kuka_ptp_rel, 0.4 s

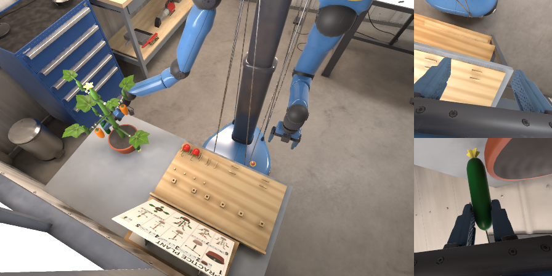R joints 64 16 55 65 -33 -80, 435 -686 115, 76 -42 -50, 49 87 0, 28. L joints 0 -24 136 0 -112 0, 275 215 224, 0 0 -100, 0 100 0, 94. Torso joints 825. Base. Camera 859 90 1158, -45 -19 -87, -36 93 -2

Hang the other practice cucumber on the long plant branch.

R: PTP_REL {A1 0.61, A2 -2.26, A3 6.87, A4 -5.88, A5 -2.71, A6 6.85}
R: GRIP(0.2)
L: PTP_REL {A1 -0.20, A2 0.15, A3 -0.11, A4 -0.04, A5 -0.09, A6 0.18}
